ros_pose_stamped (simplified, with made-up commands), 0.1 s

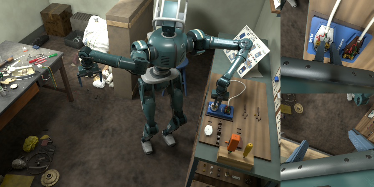R 164 -571 345, 0 0 -100, 0 100 0, 110. L 402 229 78, 1 0 -100, 59 81 1, 15. Base. Camera 1252 -659 1253, -68 25 -69, 35 94 0
right_pose: {position: {x: 0.1637, y: -0.5711, z: 0.3451}, orientation: {x: 0.000, y: -1.000, z: 0.000, w: 0.000}}
right_gripper: {position: 0.1100}
left_pose: {position: {x: 0.4021, y: 0.2289, z: 0.0779}, orientation: {x: 0.311, y: 0.950, z: 0.002, w: 0.007}}
left_gripper: {position: 0.0149}
base: {forward: 0.0000, left: 0.0000, turn_left: 0.000}

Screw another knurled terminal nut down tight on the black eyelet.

left_pose: {position: {x: 0.4021, y: 0.2289, z: 0.0779}, orientation: {x: 0.310, y: 0.951, z: 0.002, w: 0.007}}
left_gripper: {position: 0.0258}
base: {forward: -0.0001, left: 0.0000, turn_left: 0.000}
